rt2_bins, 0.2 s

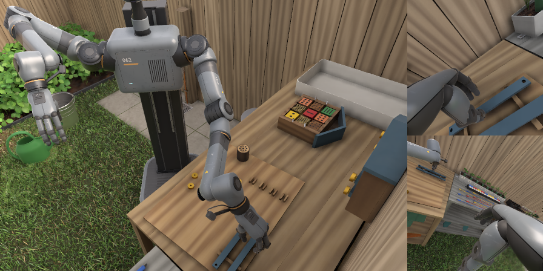R 451 -260 324, 0 1 -100, 94 34 1, 96, tips 17 -13 122, 29 106 123, 6 107 125, -18 107 121. L 760 352 57, 1 0 -100, -65 -76 0, 31, tips 17 -23 124, 26 -70 125, 6 -71 124, -13 -40 66. Base. Camera 1196 232 946, -73 -1 -68, 3 100 -5

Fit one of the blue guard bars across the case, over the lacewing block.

0 128 128 128 128 128 128 0 128 128 128 128 128 128 128 128 128 128 128 128 125 126 120 128 128 126 170 128 128 128 128 128 128 128 128 128 128 128 128 128 128 128
